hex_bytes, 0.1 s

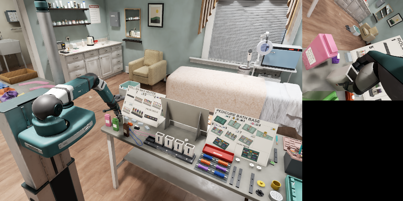R -273 872 1340, 23 97 1, -4 0 100, 31, tips 15 24 124, 21 70 125, 4 70 125. Base. Camera 958, 1 46 89, 100 -1 0

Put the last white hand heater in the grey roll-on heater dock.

7AC7EB731800800800D40800800800800800800800800800800800800
